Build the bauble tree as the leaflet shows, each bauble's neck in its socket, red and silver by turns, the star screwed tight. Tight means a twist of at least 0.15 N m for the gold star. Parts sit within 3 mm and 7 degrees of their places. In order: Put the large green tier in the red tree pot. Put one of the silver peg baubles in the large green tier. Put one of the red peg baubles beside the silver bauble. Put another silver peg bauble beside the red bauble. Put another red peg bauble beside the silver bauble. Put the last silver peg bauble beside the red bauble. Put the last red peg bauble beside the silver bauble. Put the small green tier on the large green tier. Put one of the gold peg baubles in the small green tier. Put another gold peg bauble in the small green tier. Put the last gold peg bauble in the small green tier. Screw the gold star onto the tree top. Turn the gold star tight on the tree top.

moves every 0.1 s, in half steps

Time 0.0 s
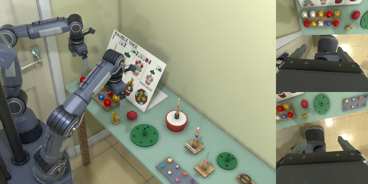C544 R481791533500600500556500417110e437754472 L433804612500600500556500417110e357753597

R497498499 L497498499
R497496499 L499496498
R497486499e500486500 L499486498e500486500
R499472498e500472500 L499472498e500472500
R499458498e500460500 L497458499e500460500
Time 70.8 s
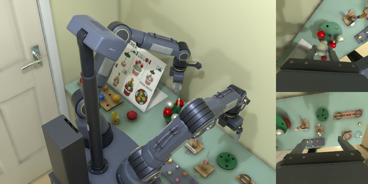C544 R599810503500600500563500423110e551720448 L558820582500600500483500402044e487731571

L578540450
L556552465
L530556480
L510544493
L502522499
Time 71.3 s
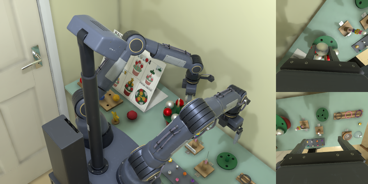C544 R599810503500600500563500423110e551720448 L571832575500600500481500402044e500740569

L498506501500502500500
hold
hold
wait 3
L494498502
hold
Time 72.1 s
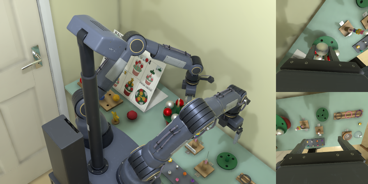C544 R599810503500600500563500423110e551720448 L571833575500600500481500402044e501740569

hold
hold
L498524501
L498548501
L498560501
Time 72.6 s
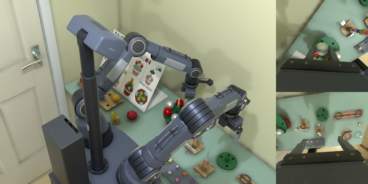C544 R599810503500600500563500423110e551720448 L571840575500600500480500402044e502742570

L497554499
L497542499
L497530499
L497522499
L497516499
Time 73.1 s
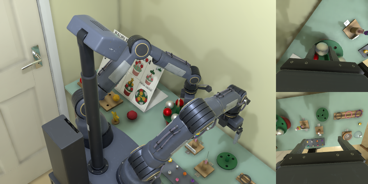C544 R599810503500600500563500423110e551720448 L571849575500600500480500402044e505747571

hold
L497502499
hold
hold
L497500499500500500512
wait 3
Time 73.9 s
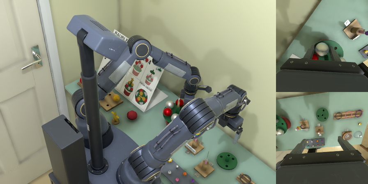C544 R599810503500600500563500423110e551720448 L571850575500600500480500402056e506747571

hold
hold
L498486501
L498462501
L497438499
L492426498502498499500
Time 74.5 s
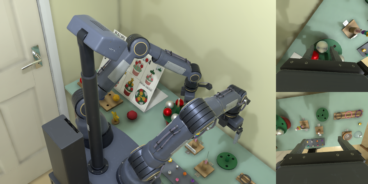C544 R599810503500600500563500423110e551720448 L571844575500600500481500402056e504744570

L482416498
L464408497504498499500
L446412498506498498500
L425428495506498498500
L407456505507496500500
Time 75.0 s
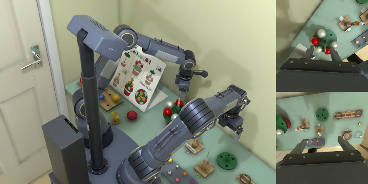C544 R599810503500600500563500423110e551720448 L560822574501600504482504402056e489730567

L396482521507496500500
L395502537506496501500
L394512547506496501500
L395512551506498501500
L397512555506498498500
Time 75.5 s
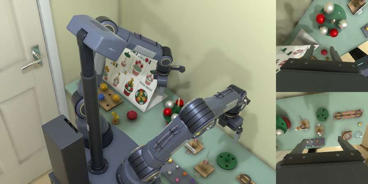C544 R599810503500600500563500423110e551720448 L534822583501599510485510402056e468721567

L398510556506498498500
L398512556507496500500
L400512555506496501500
L401510554506496501500
L400510555507498500500
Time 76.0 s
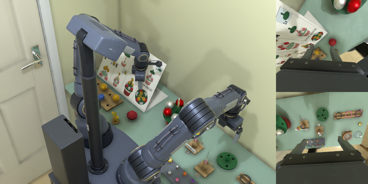C544 R599810503500600500563500423110e551720448 L508825598502599515488515402056e451717566

L400512555507498500500
L400512555507496500500
L400510555507496500500
L401510554507498500500
L403510553506498501500
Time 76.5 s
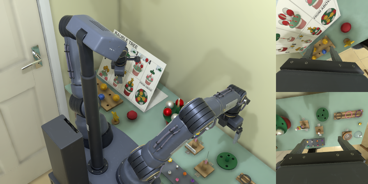C544 R598810503500600500563500423110e551720448 L482828612502598521490521403056e439717563

L400510555507496500500
L398510556507496500500
L400510555507496500500
L401512554507496500500
L403514553506498498500
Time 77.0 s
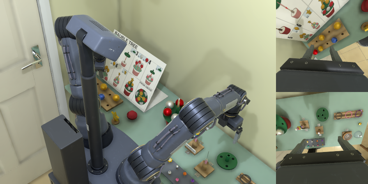C544 R598810503500600500563500423110e551720448 L457832627502596526494526404056e435717563

L401516554506498498500
L401526554507498500500
L410542548506498501500
L421560541
L439576531503500501500
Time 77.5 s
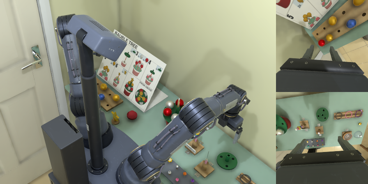C544 R598810503500600500563500423110e551720448 L433841640502595530496530405056e433723574

L464578522
L480570516
L493546512
L499522503
L500504500
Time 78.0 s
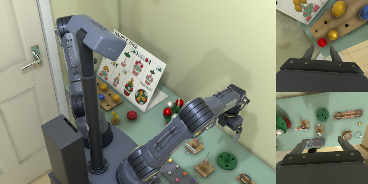C544 R598809503500600500563500423110e551720448 L428856644502595531495531405056e429733586

hold
hold
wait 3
L502500496
hold
hold
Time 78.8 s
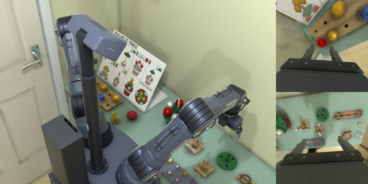C544 R598810503500600500563500423110e551720448 L428856644502595531495531405056e430733586

hold
L499514506
L501532512
L500546514
L500548514
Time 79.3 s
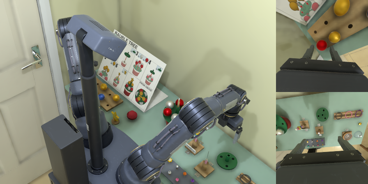C544 R598810503500600500563500423110e551720448 L428864647502595531495531405056e429737591

L499544513
L499534510
L499520506
L501508502
L500500500
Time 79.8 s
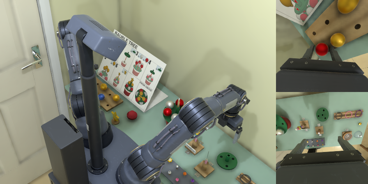C544 R598809503500600500563500423110e551720448 L428870649502595531495531405056e428744596

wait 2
L499498498500500500460
L499498498500500500460
L499498498500500500460
hold
L499498498500500500460
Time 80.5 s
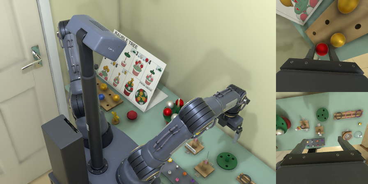C544 R598809503500600500563500423110e551720448 L428870649502595531495531405044e428744597

L499498498500500500490
L501484497500500500490
L501458497500498500490
L506430494
L513412487500494500500
L523404477500492500500
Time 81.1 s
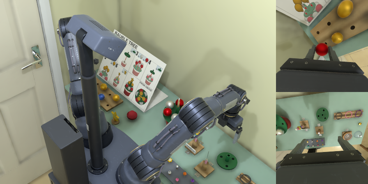C544 R598809503500600500563500423110e551720448 L429858648501595531497531405044e431735589

L531398474500490500500
L540402466500488500500
L550410457500484500500
L561428444500484500500
L571448438500486500500
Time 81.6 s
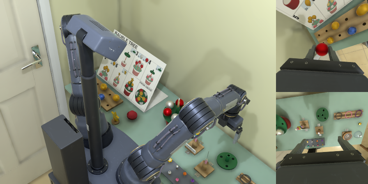C544 R598810503500600500563500423110e551720448 L441835638497595531508531405044e438719569

L581466431499486498500
L585482429499486498500
L590492425498486501500
L588496427500486500500
L585498426499486498500
